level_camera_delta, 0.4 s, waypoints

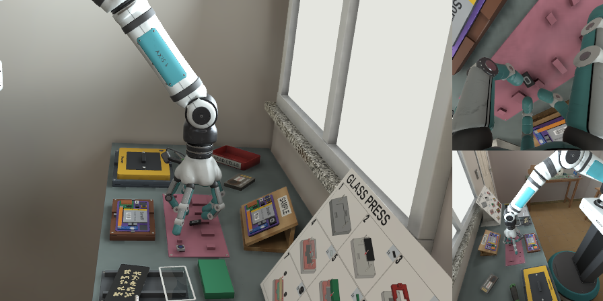R -18 586 1203, 3 100 0, 100 -3 -1, 33, tips 0 -24 132, 110 -35 132, 14 20 133, -15 20 133, -112 -37 129. Camera 615, 3 33 94, 100 -9 0

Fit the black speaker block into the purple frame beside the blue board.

R500520500499500479501t500499500i503499496m500500500r500500500l500500500
